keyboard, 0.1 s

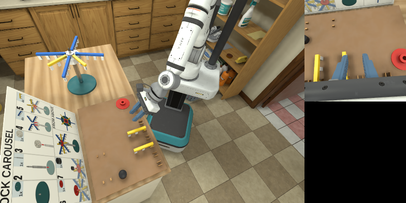R -28 603 376, -58 78 -24, -38 0 92, 30. Base. Camera 1605, 7 80 60, 100 -9 0

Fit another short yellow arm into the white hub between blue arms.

> d9 f9 s5
